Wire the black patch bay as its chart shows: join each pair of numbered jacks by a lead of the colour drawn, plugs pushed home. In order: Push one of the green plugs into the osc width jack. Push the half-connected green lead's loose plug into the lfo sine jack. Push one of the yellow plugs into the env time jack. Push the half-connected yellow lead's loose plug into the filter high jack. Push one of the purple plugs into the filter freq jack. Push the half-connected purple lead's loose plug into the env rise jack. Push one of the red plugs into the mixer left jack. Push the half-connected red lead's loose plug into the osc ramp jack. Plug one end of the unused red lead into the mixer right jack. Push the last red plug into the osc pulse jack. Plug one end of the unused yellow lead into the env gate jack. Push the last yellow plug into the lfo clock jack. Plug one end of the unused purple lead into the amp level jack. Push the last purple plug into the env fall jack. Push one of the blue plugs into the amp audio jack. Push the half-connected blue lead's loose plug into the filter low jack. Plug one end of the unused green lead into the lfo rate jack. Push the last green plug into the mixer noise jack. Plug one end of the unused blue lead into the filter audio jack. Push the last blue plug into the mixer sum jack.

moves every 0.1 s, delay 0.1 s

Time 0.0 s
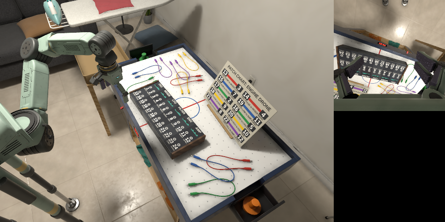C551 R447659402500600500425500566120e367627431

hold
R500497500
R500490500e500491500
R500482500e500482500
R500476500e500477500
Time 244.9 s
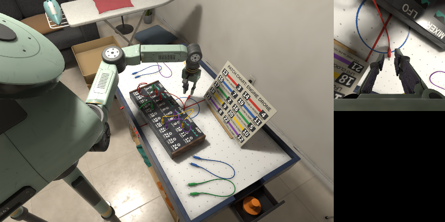C551 R532704452499600500413499549026e443641436

hold
R500500500
hold
R500501500
R500507500
R500514499499500500500
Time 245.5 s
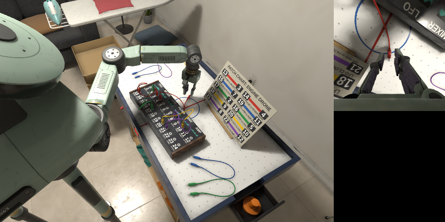C551 R532705452500600500413500549026e443641436

R500521499
R500523499500500499500
R500520499
R499514500
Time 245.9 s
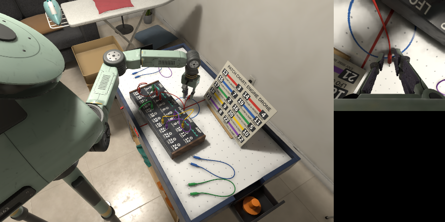C551 R532714451500600500413500549026e443645436

hold
R500502500
hold
R500500500500500500482
hold
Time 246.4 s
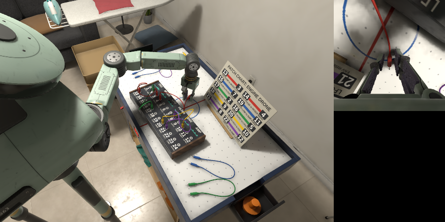C551 R532716451500600500413500549026e443647437

hold
hold
hold
hold
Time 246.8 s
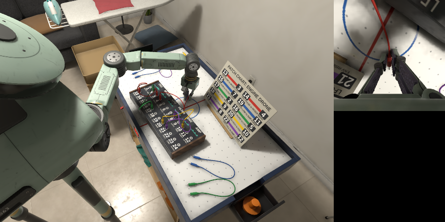C551 R532716451500600500413500549011e443647437

R500500500500500500496
hold
hold
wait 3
R500493500
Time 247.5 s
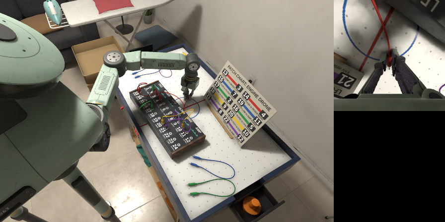C551 R532716451500600500413500549010e443647437

R500483500499499500500
R500469500498497498500
R500457501496494496500
R499444501494489494500
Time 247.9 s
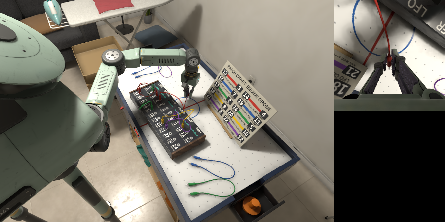C551 R532707451502600498411503546010e442644436

R500436501491485493500
R499431501488480491500
R499433500485478490500
R496437501484478491500
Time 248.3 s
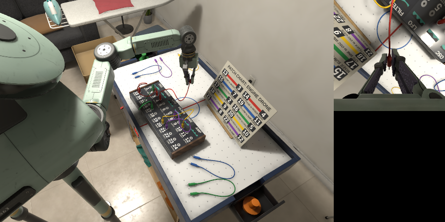C551 R532681452515598487404518523010e437636435

R492442500483478492500
R481456498483479494500
R469468496484479496500
R454483494484480498500
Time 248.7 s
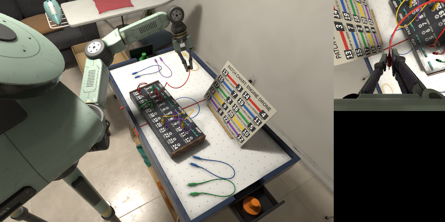C551 R526659451532591472405529487010e429631434

R443494492484480499500e437509490
R436500490483480500500e432512484
R433501489482481501500e434514479
R432502489481481502500e438516475
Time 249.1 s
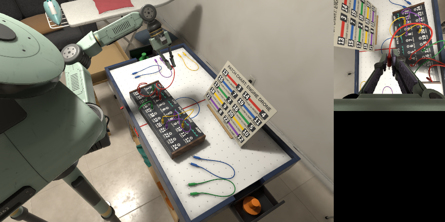C551 R503656447543583464414525455010e405634430

R434505490481482502500e442516471
R444515491482485501500
R456526492484488500500
R471541494485492498500
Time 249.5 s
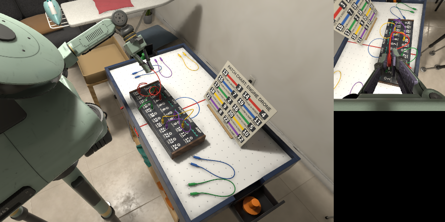C551 R478659443552573456428509431010e381641418

R484552495488495497500
R494559497491497496500e489543490
R500559497493498496500e494539492
R502550498495499497500
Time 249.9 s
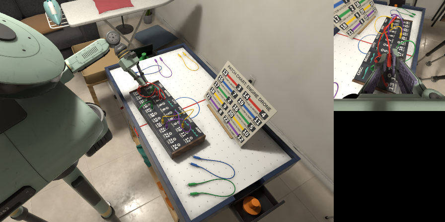C551 R472681441559562449434501425010e372658412

R503539498497499498500
R501525499
R500515499500500500500
R500506500
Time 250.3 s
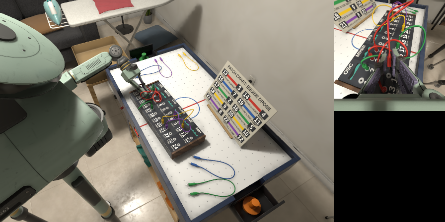C551 R473695441561558447435500424010e372670410

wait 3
R500500500
hold
R500502500
R500506501
